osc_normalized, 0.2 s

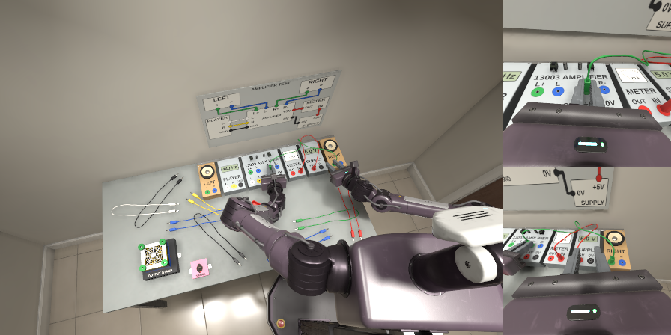R 563 19 968, 80 35 -48, 40 -92 0, 27. L 589 282 865, 93 12 -34, 13 -99 0, 11. Base. Camera -19 360 2067, 45 1 -89, 2 -100 0

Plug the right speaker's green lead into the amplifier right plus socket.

[-0.003, -0.001, 0.002, 0.000, 0.000, 0.000, 0.51, -0.003, -0.001, 0.002, 0.000, 0.000, 0.000, 0.51, 0.000, 0.000, 0.000]
